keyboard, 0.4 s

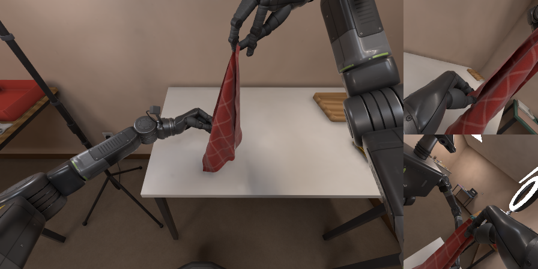R 92 134 372, -44 88 -17, -78 -47 -41, 0, tips 9 59 117, 20 37 120, 4 67 125, -13 52 122, -27 54 109. L 46 393 412, 92 24 -32, -37 17 -91, 0, tips 15 -41 126, 21 -51 126, 4 -48 126, -12 -47 122, -27 -49 109. Base. Head 0 42. Camera 1348, 0 72 69, 100 0 0

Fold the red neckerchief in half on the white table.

L> a22 r7 w12
